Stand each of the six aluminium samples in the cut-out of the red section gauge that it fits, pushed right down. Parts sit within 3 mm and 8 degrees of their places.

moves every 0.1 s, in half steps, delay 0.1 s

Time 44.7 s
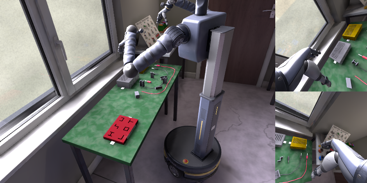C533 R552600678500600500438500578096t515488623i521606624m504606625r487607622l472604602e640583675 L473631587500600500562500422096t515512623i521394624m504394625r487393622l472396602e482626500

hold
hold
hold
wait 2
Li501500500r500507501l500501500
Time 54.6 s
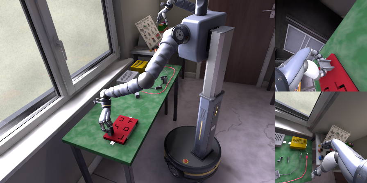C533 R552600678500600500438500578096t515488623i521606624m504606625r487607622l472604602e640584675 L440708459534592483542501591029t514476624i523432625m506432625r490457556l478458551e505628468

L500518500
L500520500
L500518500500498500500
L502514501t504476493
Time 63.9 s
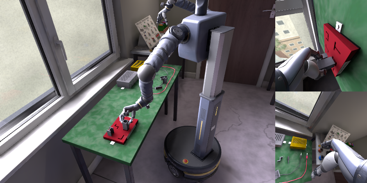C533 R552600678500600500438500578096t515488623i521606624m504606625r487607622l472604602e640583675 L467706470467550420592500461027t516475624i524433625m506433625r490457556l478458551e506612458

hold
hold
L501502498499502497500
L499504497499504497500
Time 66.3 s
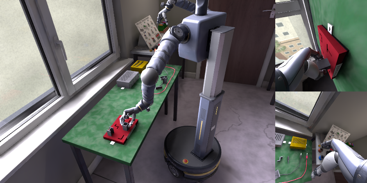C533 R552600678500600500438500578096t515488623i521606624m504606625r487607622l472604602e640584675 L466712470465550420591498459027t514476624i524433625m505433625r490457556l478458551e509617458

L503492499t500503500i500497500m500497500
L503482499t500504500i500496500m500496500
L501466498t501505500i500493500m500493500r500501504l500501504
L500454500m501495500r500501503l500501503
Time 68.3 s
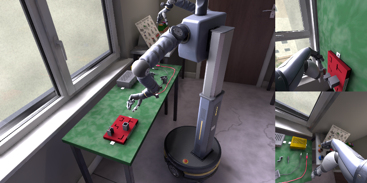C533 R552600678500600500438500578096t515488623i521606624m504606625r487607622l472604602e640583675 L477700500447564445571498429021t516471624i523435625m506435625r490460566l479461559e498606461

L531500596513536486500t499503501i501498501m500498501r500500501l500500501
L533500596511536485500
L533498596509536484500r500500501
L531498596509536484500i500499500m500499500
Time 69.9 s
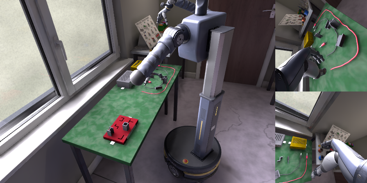C533 R552600678500600500438500578096t515488623i521606624m504606625r487607622l472604602e640583675 L505701587466594509472499404024t515473624i524434626m506434625r490460566l479461560e493631484

L529500599495534482500
L529500601492536483500
L529500601492536483500
L529498601491534485500
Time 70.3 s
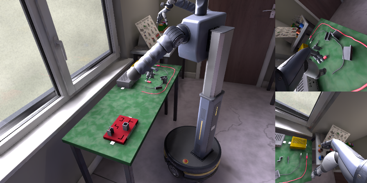C533 R552600678500600500438500578096t515488623i521606624m504606625r487607622l472604602e640583675 L512701609480597511448499415024t515473624i524434626m506434625r490460566l479461560e487636507

L529498601491534487500
L530498602489536486500
L531498600489534486500
L530498593490530489500
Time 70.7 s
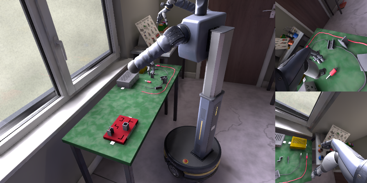C533 R552600678500600500438500578096t515488623i521606624m504606625r487607622l472604602e640583675 L519701631493600506427499431024t515473624i524434626m506434625r490460566l479461560e487637535

L525502580491528491500
L517510554494520495500
L510520531497510497500
L503516512498504499500
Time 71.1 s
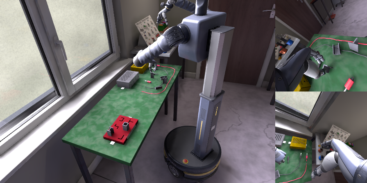C533 R552600678500600500438500578096t515488623i521606624m504606625r487607622l472604602e640583675 L525703646500600500416500445024t515473624i524434626m506434625r490460566l479461560e496636558

hold
hold
hold
L500514500500498500500t500495500i500505500m500504500
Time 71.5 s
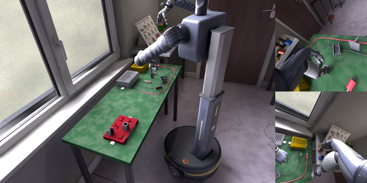C533 R552600678500600500438500578096t515488623i521606624m504606625r487607622l472604602e640583675 L525704647500600500416500446024t515473624i524434626m506434625r490460566l479461560e498637561

L501526503t500494500i500506500m500505500
L502528501501498498500i500506500m500505500
L500524500t500495500i500506500m500505500
L500520500t500495500i500506500m500505500
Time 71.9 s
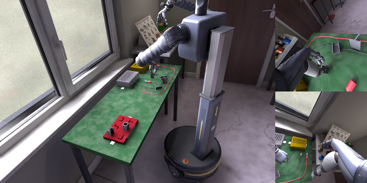C533 R552600678500600500438500578096t515488623i521606624m504606625r487607622l472604602e640583675 L525708647500600500416500445014t515468624i524440626m506438625r490460566l479461560e500638562

L500512500t500495500i500507500m500505500
L500506500t500495500i500507500m500505500
Lt500495500m500505500
Lt500500499i499503499m500505500
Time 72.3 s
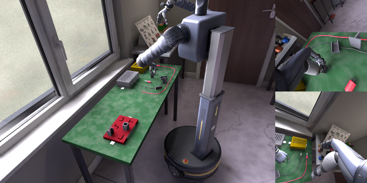C533 R552600678500600500438500578096t515488623i521606624m504606625r487607622l472604602e640583675 L525711647501600500416501445002t515462625i524447626m506444626r490460566l479461560e501639562

Lt501495498i498504498m500502499r500500499l500500499
Lt501489496i498506498m500503497r500500497l500500497
Lt502484495i498507498m499503497l501500497
Lt502486495r500500497
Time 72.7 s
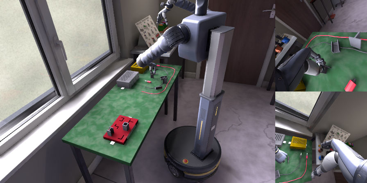C533 R552600678500600500438500578096t515488623i521606624m504606625r487607622l472604602e640583675 L525711647501600500416500445000t515462624i524448626m506447625r490460565l478461559e502639562

Li498508497m499506498r500500497l501499497
L499496497t502488496
L498484495500498500500r500500497
L495470491500494500500m500505497r500500497l500500498
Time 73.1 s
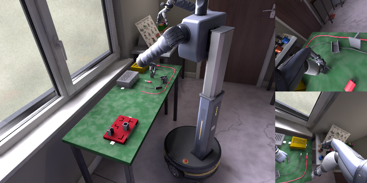C533 R552600678500600500438500578096t515488623i521606624m504606625r487607622l472604602e640583675 L525711647501600500416500445000t514460624i524449626m506447625r490460561l479460555e501639562

L487462474500484500500
L479460455500474500500r500499497l500500498
L472468437500468500500e446488412
L469474429499464497500
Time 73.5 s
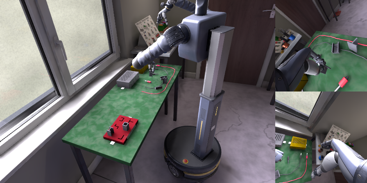C533 R552600678500600500438500578096t515488623i521606624m504606625r487607622l472604602e640583675 L522703640500600500425500433000t514460624i524449626m506447625r490460558l479460553e494638552

L469484424499462497500r500499499l500499499
L466488425499460497500
L465494422499460497500
L466498421500462500500r499499499l500499499
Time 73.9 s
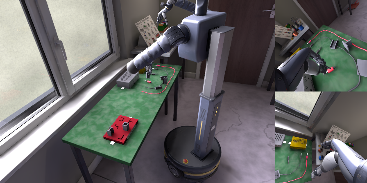C533 R552600678500600500438500578096t515488623i521606624m504606625r487607622l472604602e640583675 L514699624501600500448501415000t514460624i524449626m506447625r490459557l478459551e485636531

L466500421500462500500
L464500420499462497500
L464500420499462497500
L463500422498460499500
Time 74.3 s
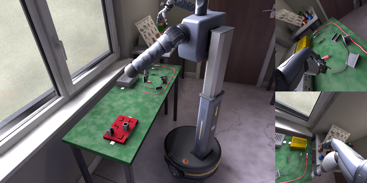C533 R552600678500600500438500578096t515488623i521606624m504606625r487607622l472604602e640583675 L506699606502600501474501403000t514460624i524449626m506447625r490458556l478458551e483632510

L465500422498460499500
L466502421501462498500
L464502420501462498500
L464500420500462500500
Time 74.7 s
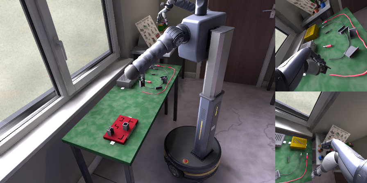C533 R552600678500600500438500578096t515488623i521606624m504606625r487607622l472604602e640583675 L498699589503600502503502400000t514460624i524449626m506447625r490458556l478458551e485626492

L464500420500460500500
L464500420501460498500
L465500422499462497500
L465500422498462499500
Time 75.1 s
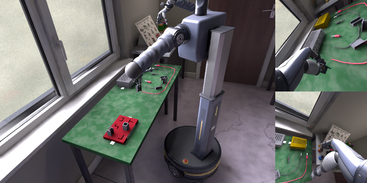C533 R552600678500600500438500578096t515488623i521606624m504606625r487607622l472604602e640583675 L490699572503600503532502405000t514460624i524449626m506447625r490458556l478458551e488616478

L464502420500460500500
L464502420501460498500
L466502421501460498500
L466500421500460500500
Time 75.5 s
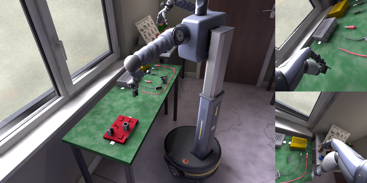C533 R552600678500600500438500578096t515488623i521606624m504606625r487607622l472604602e640583675 L482699555503600504558502419000t514460624i524449626m506447625r490458556l478458551e488602471

L466500421500460500500
L464500420501460498500
Re501500498 L464500420501460498500t503487496m500504498r500499500e483446523
L464500420500460500500
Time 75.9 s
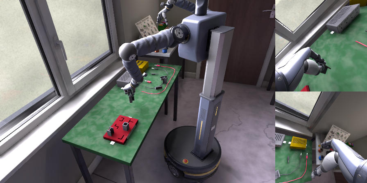C533 R552600678500600500438500578096t515488623i521606624m504606625r487607622l472604602e640583675 L474699537502600505579501439000t514460624i524449626m506447625r490458556l478458551e483587475

L464500420500460500500
L467500419500462500500
L464498420502462501500
L464500420502460501500i497509497
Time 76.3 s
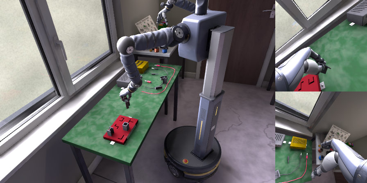C533 R552600678500600500438500578096t515488623i521606624m504606625r487607622l472604602e640583675 L466699520500600506593502464000t515460624i524449626m506446625r490457556l478458551e481579478

L466500421500460500500
L466500421500460500500
L464500420500462500500
L464500420500462500500
